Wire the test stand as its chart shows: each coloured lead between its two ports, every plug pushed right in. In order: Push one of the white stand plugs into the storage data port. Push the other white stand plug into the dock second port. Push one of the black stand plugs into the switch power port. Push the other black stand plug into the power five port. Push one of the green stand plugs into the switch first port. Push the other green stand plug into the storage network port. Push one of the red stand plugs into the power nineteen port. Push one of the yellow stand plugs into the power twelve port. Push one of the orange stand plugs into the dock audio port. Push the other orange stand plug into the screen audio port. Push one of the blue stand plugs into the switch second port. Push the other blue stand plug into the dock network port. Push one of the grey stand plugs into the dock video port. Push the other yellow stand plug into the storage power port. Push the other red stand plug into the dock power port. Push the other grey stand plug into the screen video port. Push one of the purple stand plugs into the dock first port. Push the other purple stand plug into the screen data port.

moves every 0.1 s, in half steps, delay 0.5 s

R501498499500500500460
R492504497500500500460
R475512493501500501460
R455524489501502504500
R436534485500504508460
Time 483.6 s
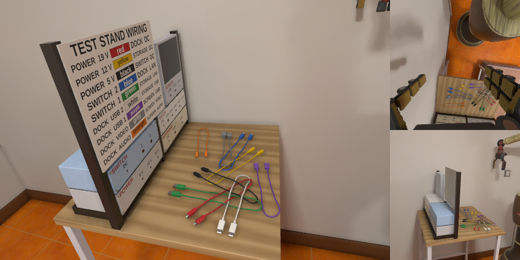C529 R628520448501600500491500400132e682425363

R420544483501508513460
R408550481502510517460
R399554477503512521460
R395558476503512524460
R396556477504512526460
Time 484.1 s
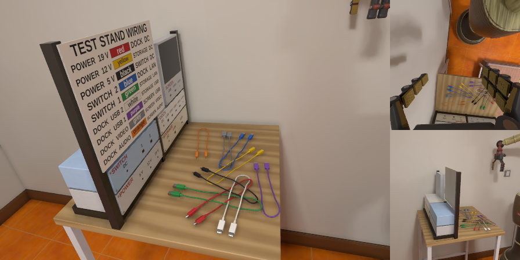C529 R621524446500600501490501401121e681425365

R398554479504512523460
R406550479505510520460
R416546481503508519468
R430536485502506514500
R443528487501504510500
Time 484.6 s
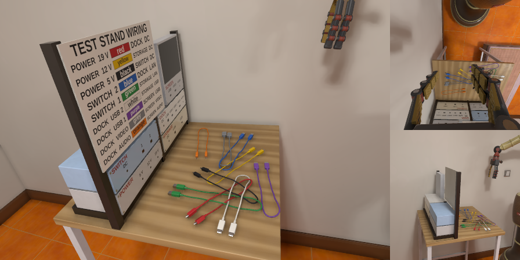C529 R593541441483598504479500402071e673426373

R457520490501502507500
R469516493
R480506496
hold
hold
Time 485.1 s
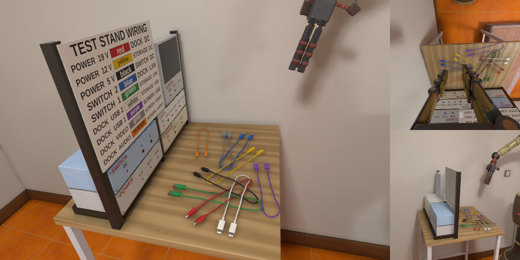C529 R572552437472596508472500404030e662429379

hold
R501498499
hold
R501498499
hold
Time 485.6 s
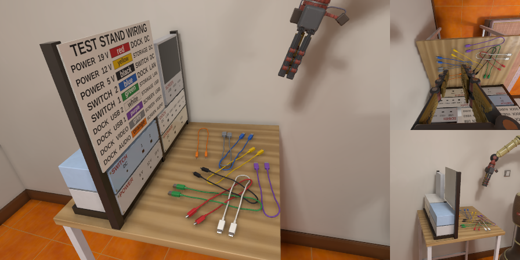C529 R567555436470595509472500404030e659430381

R504494499
hold
hold
hold
hold
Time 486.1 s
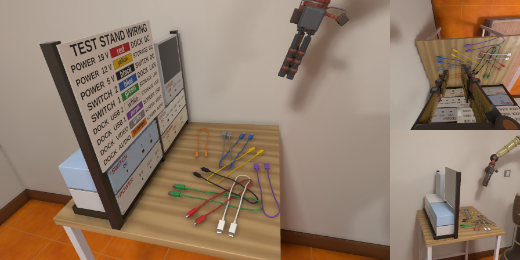C529 R567555436470595508472500404030e659430381

B504499500
B512498500
B520496500
B526495500
R497500500 B532494500
B537493500
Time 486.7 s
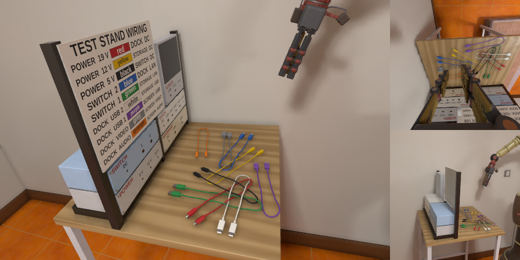C529 R567555436470595508472500404030e659430381

B541492500
B543492500
B543492499
B541492499
B538492500
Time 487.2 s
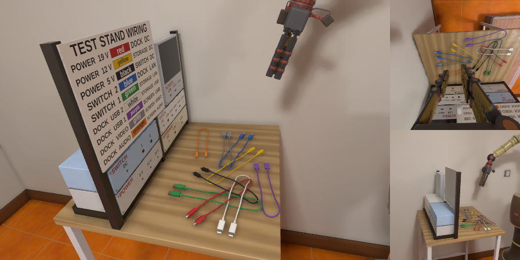C529 R554555439470595509472500404030e644430385

B534493500
B529495500
B522496500
B514497500
hold
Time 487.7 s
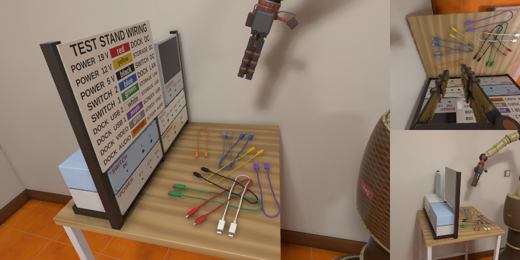C529 R533555446470595509472500404030e624430391

hold
hold
hold
hold
hold
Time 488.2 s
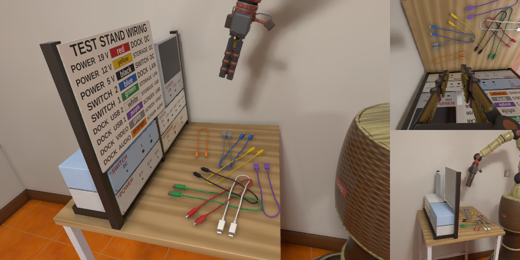C529 R522555449470595508472500404030e615430394

R501504499e497508503
R504514499e499520501
R506528497e497534503
R504540499e494542503
R501552499e491546505
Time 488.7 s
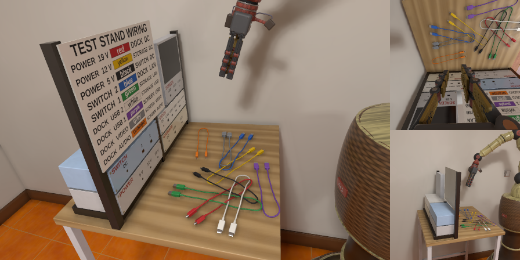C529 R522555449470595509472500404030e614430394

R501552499e491548505
R501544499e494546503
R503536500e499544501
R503538500e497544503
R501540499e496544501
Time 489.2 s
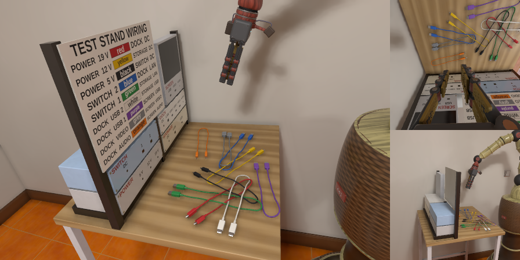C529 R523562449470595509472500404030e614439394

R501540499e496544501
R501538499e496544501
R501540499e496544501
R501540499e496544501
R503540497e496544501
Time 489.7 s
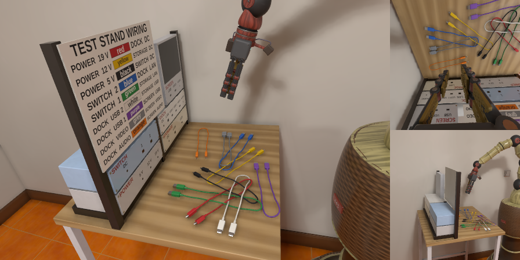C529 R523575449470595509472500404030e614450394

R504536499e499542501
R503532500e499542501
R501524499e501538499
Re500524500
R501500499
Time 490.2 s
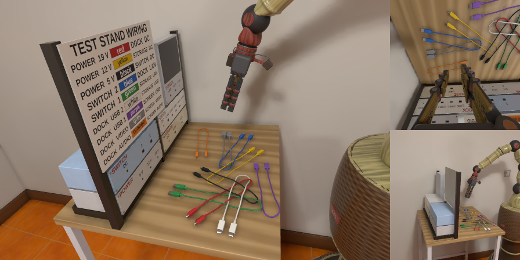C529 R522586449470595509472500404030e614461394

hold
hold
hold
R497504511500494500484
R490510525500484497500
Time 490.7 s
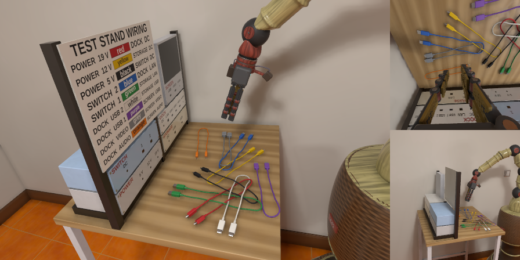C529 R522592449470595509472500404030e615468394

R485514535499466496500
R484512536499448493500
R484512536500434492500
R484512536503426492500
R482514534505420490500
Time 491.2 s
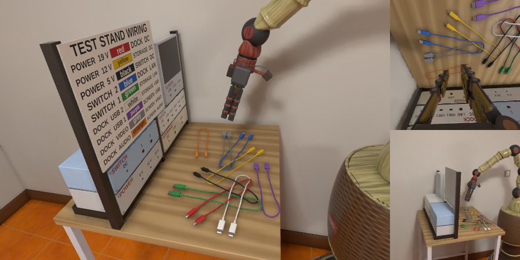C529 R522593451470595508475500403030e612469396

R484512533505418490500
R484512530506418492500
R486514529509420492500
R484514527510420493500
R483512529512418495500
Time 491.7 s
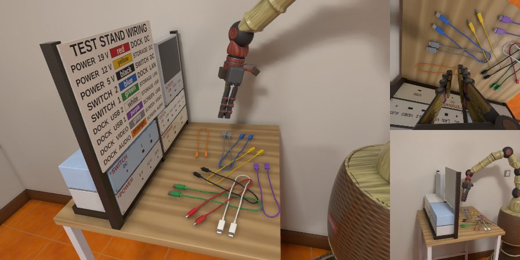C529 R517597460478597493528500404014e600476409

R481512530511418498500
R481516536511422498500
R476524548510436499500
R469534565508452500500
R468546569506474500500
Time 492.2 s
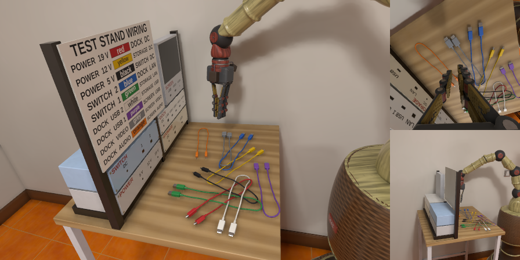C529 R513601468492599488581499441014e590482417

R471556564
R482560543
R490558522
R498544507
R500532500
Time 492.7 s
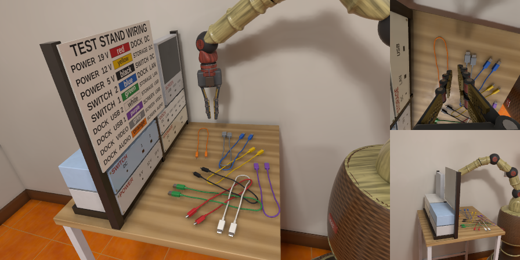C529 R506608482501600494600499503014e577495428

R503514497501500501500
R503504497
hold
R501496499
hold
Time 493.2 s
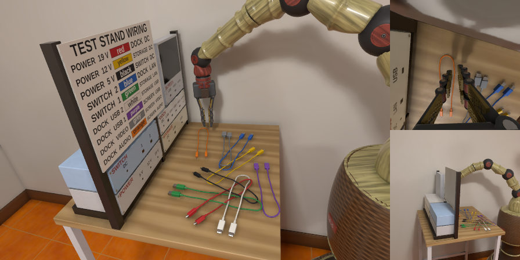C529 R502622491501600494600499504014e572503434

hold
hold
R502494496
hold
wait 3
R501500499
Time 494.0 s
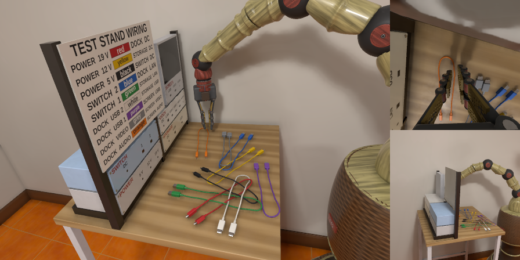C529 R502625491501600495600500504014e572504434

R500506500
R500510500501500501500
R499508499
R500506497
R500508497
R501508499
R501506499
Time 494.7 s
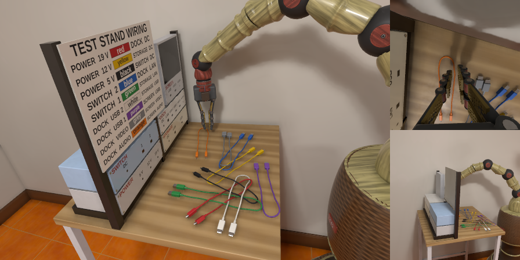C529 R502626491501600495600500504014e571505435

R501502499
R503502497
R503502497
R503504497
R501496499
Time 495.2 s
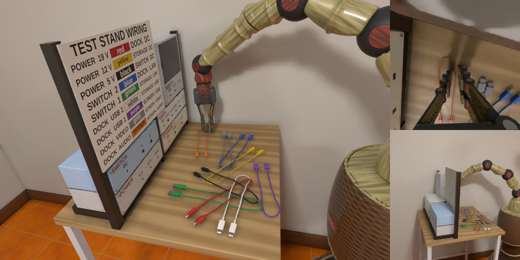C529 R501629491500600495600500504014e570506435

hold
hold
hold
hold
hold
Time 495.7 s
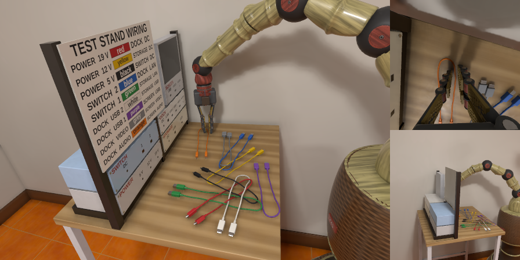C529 R501630491500600495600500504014e570507435

R503496497500500500486
hold
hold
hold
hold
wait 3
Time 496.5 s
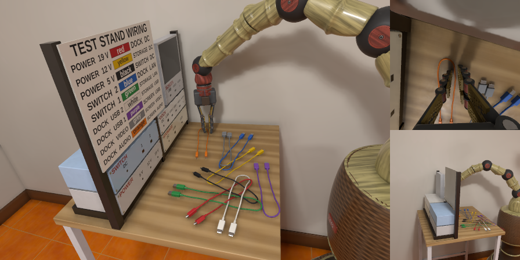C529 R501630491500600495600500504014e570506435

hold
hold
hold
hold
R500482494
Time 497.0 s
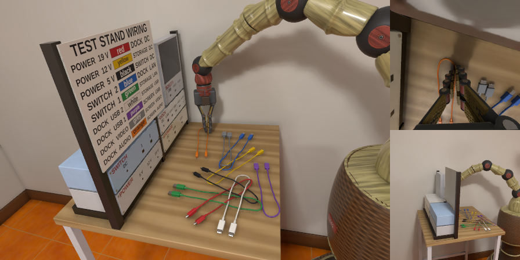C529 R501630491500600495600500504001e570507435

R501468489
R499450484500506500500
R500440482500514500500
R501426483500532500500
R502418485499550501500
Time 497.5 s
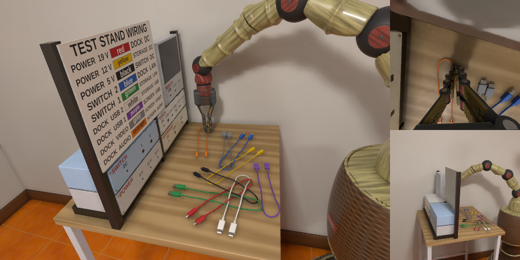C529 R501629490500600495600500504000e570506435

R503418489499562501500
R505424490497566500500
R505430493499566499500
R506430497499566499500
R509432498499566499500
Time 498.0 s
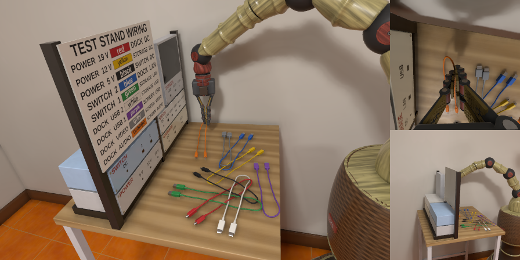C529 R501613487498600495598501482000e575497430

R510434499497566500500
R513434499500566500500
R516434499500566500500
R518434500499566499500
R523434501497566500500
